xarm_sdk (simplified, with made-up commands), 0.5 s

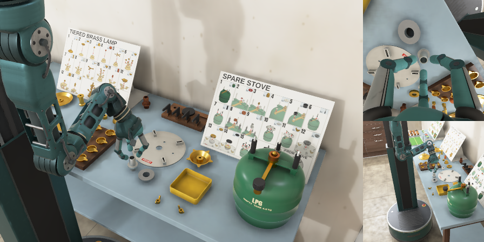R 108 280 84, 0 0 -100, -96 -27 -1, 34, tips 0 -25 152, 22 12 153, -22 13 153. Base. Camera 717 -436 928, -39 69 -61, 87 49 0
arm.set_servo_cartesian([108.2, 280.0, 83.8, -179.7, 0.1, -74.1])
arm.set_gripper_position(193)
arm.move_thumb(0.0, -25.4, 152.4)
arm.move_index(21.6, 12.5, 152.5)
arm.move_middle(-21.7, 12.5, 152.8)
base.move(0.0, 0.0, 0.0)

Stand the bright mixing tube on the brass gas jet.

arm.set_servo_cartesian([107.7, 280.2, 76.0, -180.2, -0.3, -74.1])
arm.move_thumb(0.0, -25.3, 153.1)
arm.move_index(21.6, 12.3, 152.5)
arm.move_middle(-21.8, 12.9, 152.9)
